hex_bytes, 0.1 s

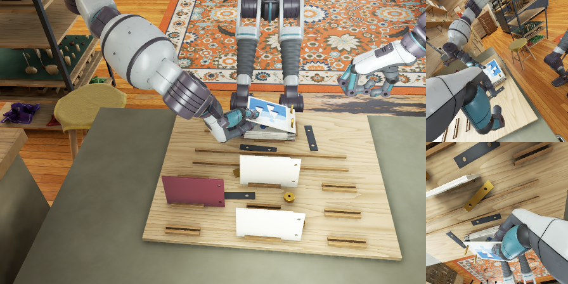R 67 690 791, 81 24 54, -31 95 5, 0, tips 21 48 153, 30 68 155, 6 69 154. L 354 638 797, 0 100 0, 99 0 -11, 14, tips 24 -34 133, 26 -82 135, 9 -54 93. Base. Camera 772, -4 70 71, 100 5 0

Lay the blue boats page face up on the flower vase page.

7F780280C7BA8067CCFF28017C080D80282880F7FF81A80D78874989F8047FF7BFE2B800800800800800800800800800800800800
